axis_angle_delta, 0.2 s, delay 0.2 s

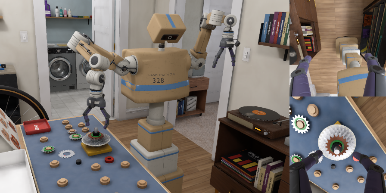R 270 -520 1001, 0 0 -100, 72 69 0, 74, tips 0 -46 146, 0 45 147. L 360 193 1274, 0 0 -100, 0 -100 0, 126, tips 0 75 146, 0 -74 147. Base. Camera 1430 -946 1540, -82 49 -30, 50 87 5

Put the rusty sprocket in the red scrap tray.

right position: 0.0 0.0 -3.6; gripper: 7.5; thumb: 0.0 -0.1 0.0; index: 0.0 0.0 0.0
left position: 0.0 0.0 0.0; rotation: -1.00 -0.01 0.02 0.1
base: 0.0 0.0 0.0
